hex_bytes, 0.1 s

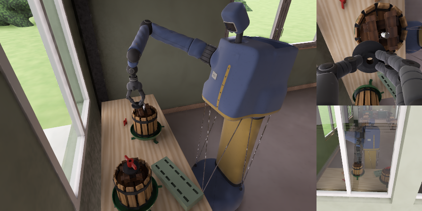R -188 703 1166, 2 100 0, 100 -2 -1, 27, tips 0 -26 175, 15 23 178, -15 25 178. Base. Camera 1095, -2 54 84, 100 4 0

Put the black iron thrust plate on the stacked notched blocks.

8DA8A27C3800800800EB8800800800800800800800800800800800800
